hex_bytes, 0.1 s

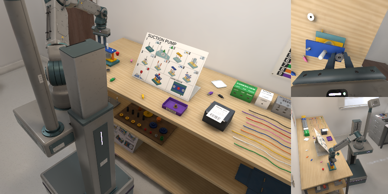R -265 633 1381, -1 100 0, -95 -1 30, 27. Base. Camera 751, 4 62 79, 100 -7 0

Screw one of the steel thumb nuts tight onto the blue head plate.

800800800800800800FF0800800800
